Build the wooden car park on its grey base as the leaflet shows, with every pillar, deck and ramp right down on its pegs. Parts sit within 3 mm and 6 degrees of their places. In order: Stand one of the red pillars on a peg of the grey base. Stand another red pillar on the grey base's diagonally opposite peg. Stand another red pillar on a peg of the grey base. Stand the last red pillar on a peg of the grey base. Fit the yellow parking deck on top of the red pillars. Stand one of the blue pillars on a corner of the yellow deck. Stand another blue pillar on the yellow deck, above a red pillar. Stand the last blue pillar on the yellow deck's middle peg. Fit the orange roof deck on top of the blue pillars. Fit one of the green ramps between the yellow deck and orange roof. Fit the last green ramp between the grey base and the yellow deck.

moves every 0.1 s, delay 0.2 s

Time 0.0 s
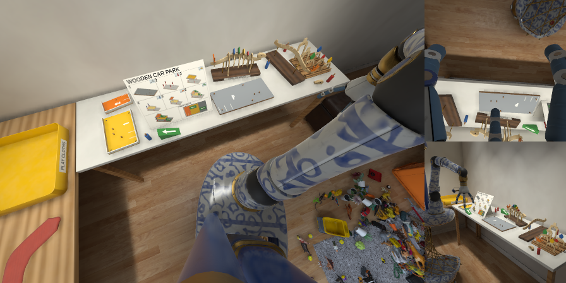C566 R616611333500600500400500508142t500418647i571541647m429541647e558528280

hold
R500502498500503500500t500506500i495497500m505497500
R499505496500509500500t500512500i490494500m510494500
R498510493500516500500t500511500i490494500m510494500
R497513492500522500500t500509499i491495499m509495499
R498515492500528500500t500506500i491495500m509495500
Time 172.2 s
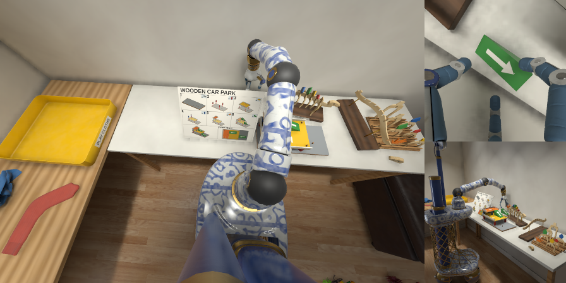C566 R560669419519598499402519503076t500454647i540523646m460523647e552582343

R502523498
R501522499e504513503
R500518499500501500500
R500515499
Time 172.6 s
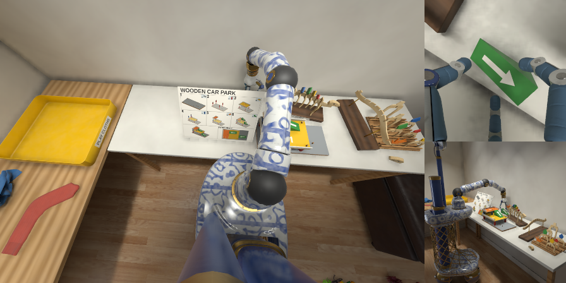C566 R561678418519598499402519503076t500454647i540523646m460523647e553586344

R500511500
R500508500
R500504500
hold
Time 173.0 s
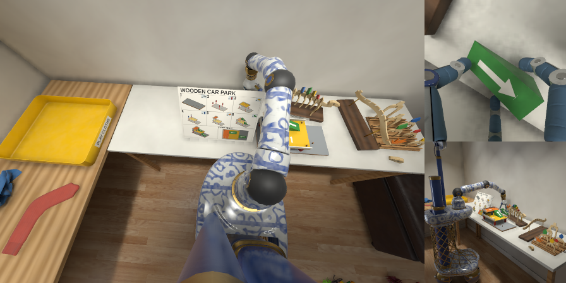C566 R561684418519598499402519504076t500454647i540523646m460523647e554590345

hold
Rt500503500i498499500m502499500
R500500500t500508500i493496500m507496500
Rt500512500i490494500m510494500
Rt500512500i490494500m510494500
Rt500511500i490494500m510494500
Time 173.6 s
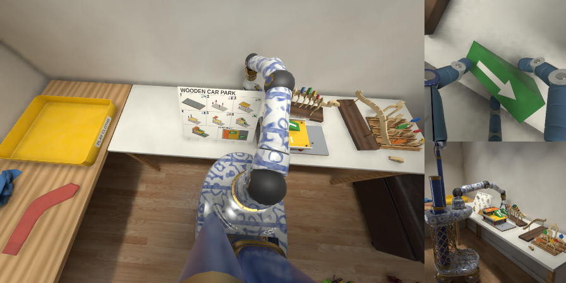C566 R561685418519598499402519504071t500456647i538522646m462522647e554591345

Rt500503499i496498499m505498499
Rt500510496i485492494m516492494
Rt500519491i472485486m529485485
Rt500525488i464482479m536481478
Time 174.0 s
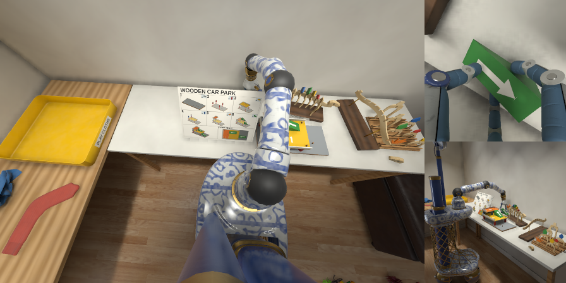C566 R561685418519598499402519504050t500470647i530516647m470516647e554591345

Rt500517491
R500498500t500507497m535488481
R500491500t500502499i467491483m534490482
R500481500t500501501i468493485m532492485
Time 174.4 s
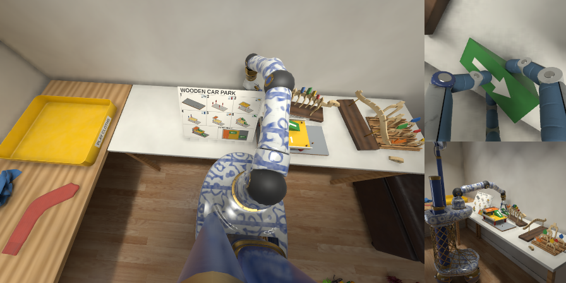C566 R561685418519598499402519504033t500486638i529508644m471509645e554591345

R500469500t500500501i469495486m530494486
R500460500t500499501i470496487m530495487
R500451500t500498501i471497488m529496488
R500445500t500497502i472498489m528497489
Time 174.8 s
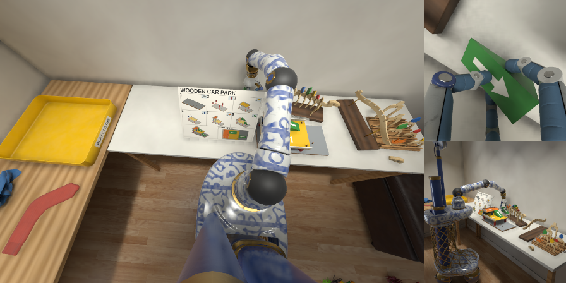C566 R561678418519598499402519504033t500486639i529507644m471508645e554587344

R500443500t500497502i473499490
R502444500i472499489
R505445497
R509448491i473499489m528498489
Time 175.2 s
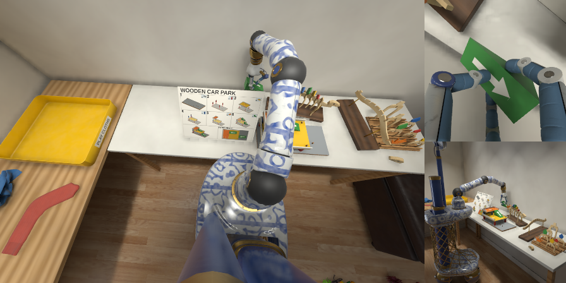C566 R561656418519598499402519504035t500484641i529508645m471508645e553576340

R519457481
R529470472t500499500i473498489
R536486466500501500500i471497488m529497488
R539500463t500501499i470496487m529496487e525473469
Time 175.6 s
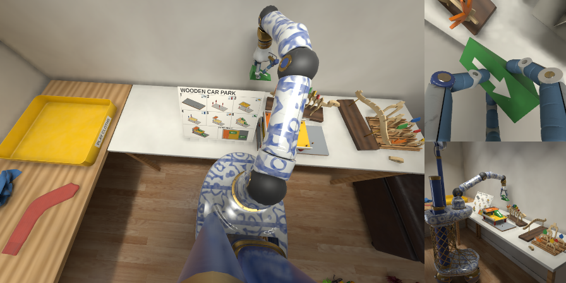C566 R565635414519598499402519504036t500483641i529509645m471509645e555565334

R539509462m530496487e524478470
R539512462t500503499i468495485m532495485e521482472
R539512462i467494484m533494484
R539512462i466494484
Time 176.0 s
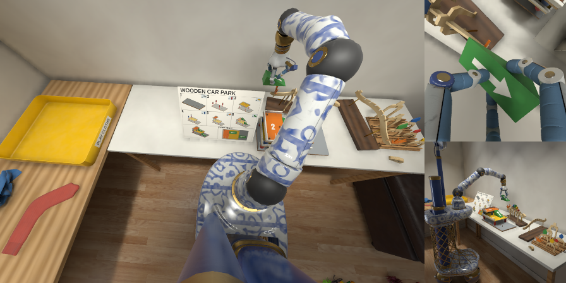C566 R580634399519598499402519505036t500483641i529509645m472509645e564553321

R539513462t500501500i468496486m532495486
R538513463t500500501i469496486m531496486
R538513463499501500500t500499500i470497487
R539512462m530497487
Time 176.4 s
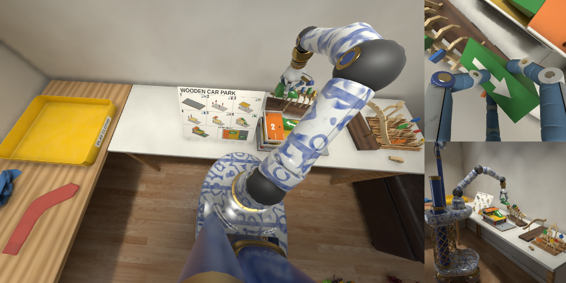C566 R597640383519598499402519505035t500484641i529509645m472509645e571547310

R539513462500501500500t500498501i471498489m529498488
R539513462t500498501i469497487m531497486
R539513462t500499501i468496486m533496485
R539512463m532496486
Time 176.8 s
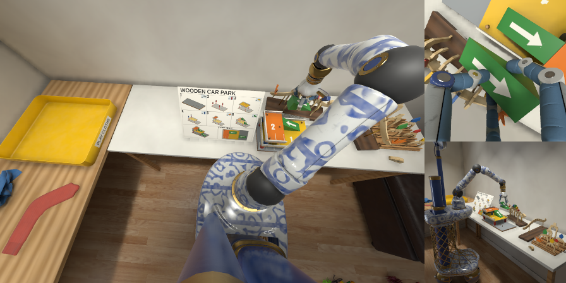C566 R613645368519598499402519505036t500483641i529509645m472509645e577545302

R539512463i469497487m531496486
R538514462m530497487
R538516463
R537519465
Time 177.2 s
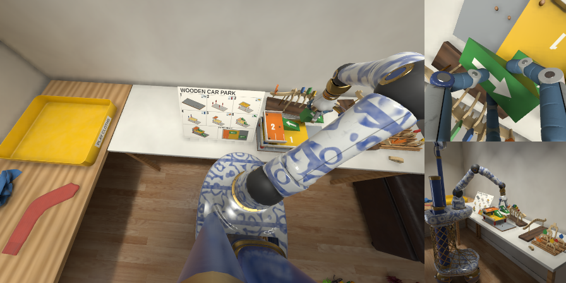C566 R629651352519598499402519506036t500482642i529509645m472510645e583545294

R532524469m531497486
R526529474500501499500t500499500
R518530482i469498487
R511529489m530497487
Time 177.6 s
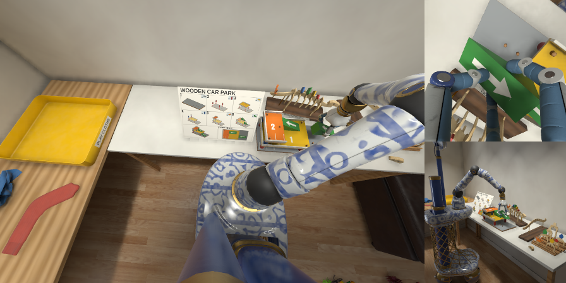C566 R644659337519598498402519506036t500482642i529509645m472510645e591549288

R505524495t500506497i473492488m527491488
R502517498t500508496i471491486m529490486
R500508500i470490485m530490485
R499503500t500503498i470493486m530492485
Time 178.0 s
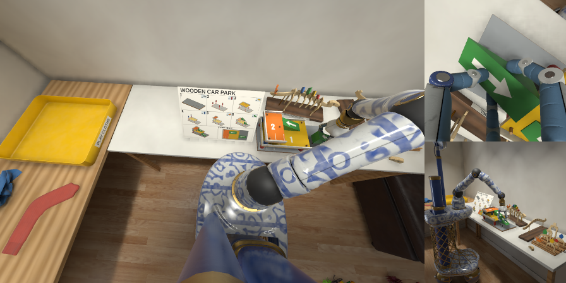C566 R649671331519598498402519506036t500482641i529509645m471509645e597555289

Rt500501500i471494488m529493487
Rt500500501i472495489m528494488
Rt500499501i473496489m527495488
R497501500500500499500
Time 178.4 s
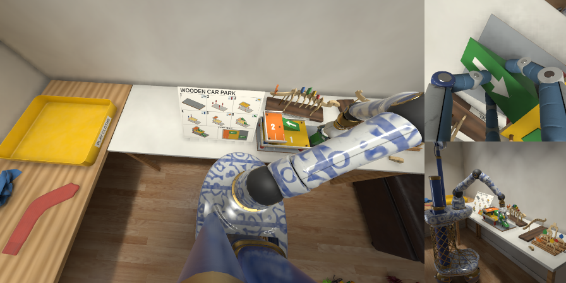C566 R650674331519598498402519506034t500485639i529507644m471508645e597557289

R493503499500500498500t500498501i474497490m526496490
R490504499500501496500i474498490m526497490
R489505500500501496500
R490504500500501496500e493496507
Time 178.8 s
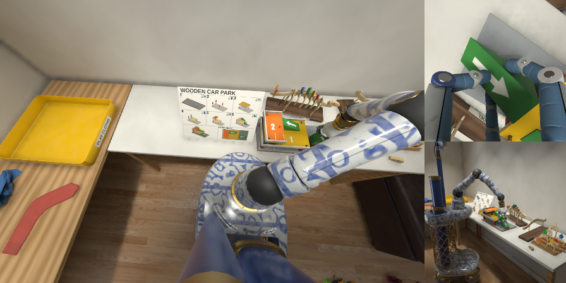C566 R648675331521598498402521506034t500484640i529507644m471508645e596556290

R493503499i474498490e495497505
R496501499500500499500m526498490e496498503
Re498499501
Ri474499490
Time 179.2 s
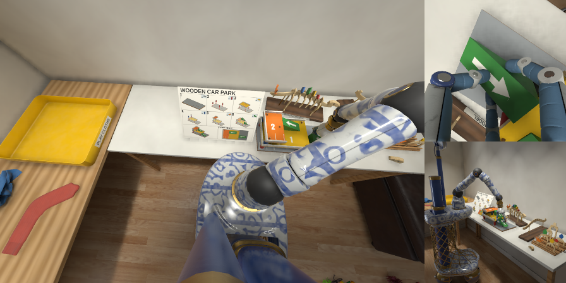C566 R645676331526597498404526508035t500483641i529508645m471508645e593554294

hold
R499500500i473498490m527497489
R498501500500500501500i473497489
R497503501500500502500t500501500i472497489m528497488
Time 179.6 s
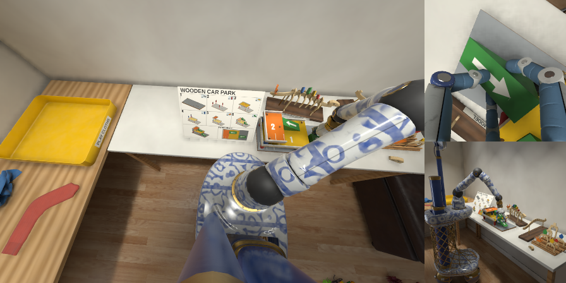C566 R644676331526597498404526507035t500483641i529508645m471509645e593554294

R497504501499500503500
R498505501
R499505500
R499505500t500499500
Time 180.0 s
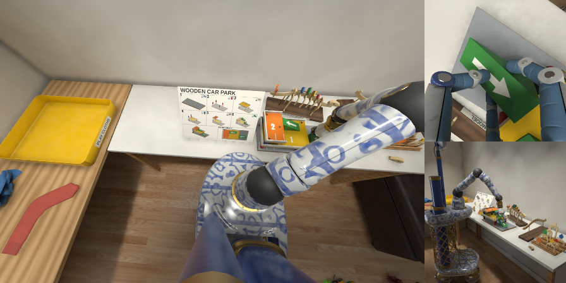C566 R643678331524597498403524507035t500484641i529508645m471509645e594555294

R499505500i473498489
R499506500m527498489
R500506499i472497488m529497488
R500505499t500501500i470497488m530496487
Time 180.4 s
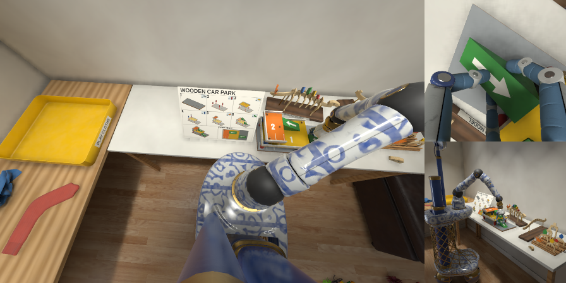C566 R643680331523597497403523507035t500483641i529508645m471509645e595556295

R500505500t500502499i469496487m531495486
R500504500
Rt500501500i470496487m530496487
R500500500i469496487m531495486
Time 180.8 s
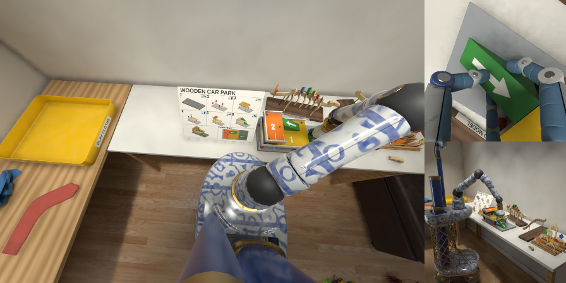C566 R643682331523597498403523507035t500483641i529508644m471509645e595557296

Rt500502500i468496486m532495485
Rt500502499
Rm533495485
hold
Ri468496485
Ri469494486m531493485
Rt500501500i484498495m515495495
Rt500499500i500500501m500500501
Ri501501500m499501500
Rt500498500i501501500
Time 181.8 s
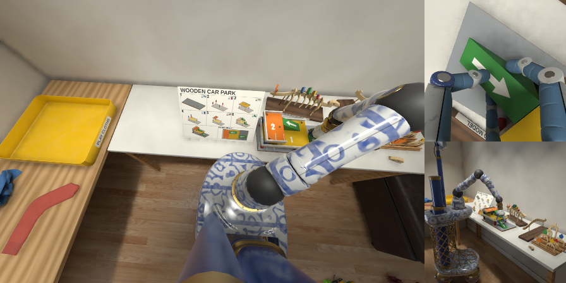C566 R643682331523597497403523507036t500483641i529508644m471508645e595557296

Rt500498500i501502499m499502499
Rt500496501i502502500m498503500
Rt500485504i508509501m493509501
Rt500482505i508511502m493511502
Rt500483504i504509501m496509501
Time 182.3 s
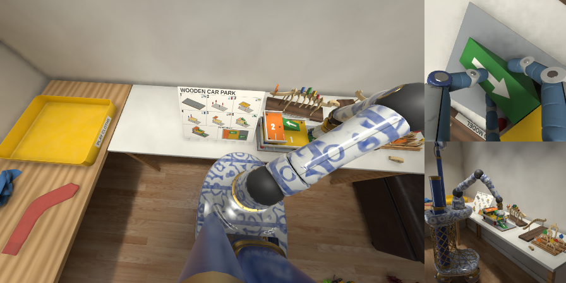C566 R643682331523597497403523507043t500479641i532510645m468511645e595558296

Rt500490502i500504501m500504501
Rt500495501i499502500
hold
R500495500t500498500m500501500
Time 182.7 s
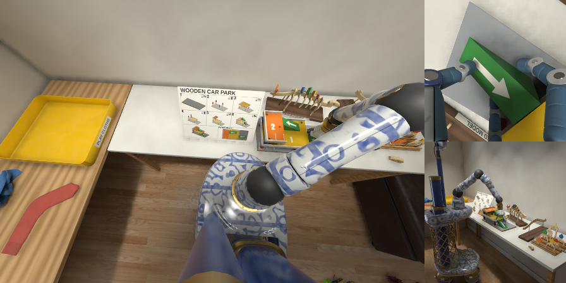C566 R643682331523597497403523507067t500460646i537520646m463520647e595558296

R500488500t500499500
R500479499
R500471500
R500465500
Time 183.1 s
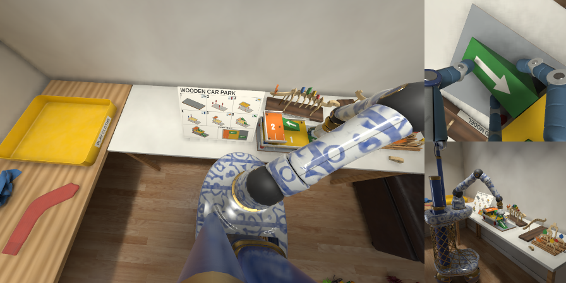C566 R643679331523597497403523507068t500458646i537521646m463521647e594556295

R500463500500500500500
R500465500
R500469500
R500476500
